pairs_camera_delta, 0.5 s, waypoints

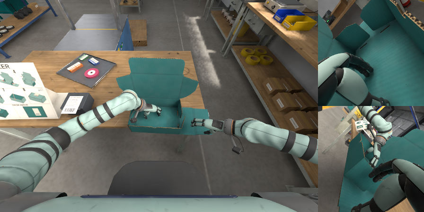R 192 107 562, -31 35 88, -85 -52 -9, 62, tips 13 2 104, 17 77 105, 4 76 105. L -37 57 666, 1 55 84, -96 25 -15, 59, tips 12 -3 104, 17 -75 105, 4 -73 105. Base. Head 0 52. Camera 1402, 0 -55 -84

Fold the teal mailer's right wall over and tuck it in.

R: position x=+3 y=+60 z=-10 rotation rx=+6.0 ry=-4.0 rz=+18.9 grip=+1 thumb thumb_x=+0 thumb_y=-1 thumb_z=+0 index index_x=+0 index_y=-1 index_z=+0 middle middle_x=+0 middle_y=+0 middle_z=+0 | L: position x=-1 y=+4 z=+5 rotation rx=-0.2 ry=-0.1 rz=+0.1 grip=+2 thumb thumb_x=+1 thumb_y=+0 thumb_z=+0 middle middle_x=+0 middle_y=-2 middle_z=+1 | base forward=+0 left=+0 turn_left=+0.0 | head pan=-0.2 tilt=-0.2
